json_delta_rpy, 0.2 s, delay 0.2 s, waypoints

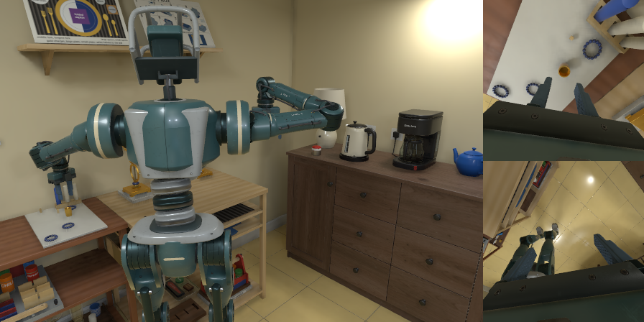R 300 -335 409, 0 0 -100, 0 -100 0, 110. L 449 592 119, 0 -1 -100, 88 -47 0, 44. Base. Camera -1017 -173 696, 96 -4 -28, -5 -100 -2

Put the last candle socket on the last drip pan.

{"right": {"position": {"x": 0.3, "y": -0.1, "z": -0.2}, "rotation": {"roll": -0.2, "pitch": 0.1, "yaw": -0.1}}, "left": {"position": {"x": 3.4, "y": 3.0, "z": -39.7}, "rotation": {"roll": 0.4, "pitch": -0.4, "yaw": -0.7}}, "base": {"forward": 0.2, "left": -0.3, "turn_left": 0.0}}
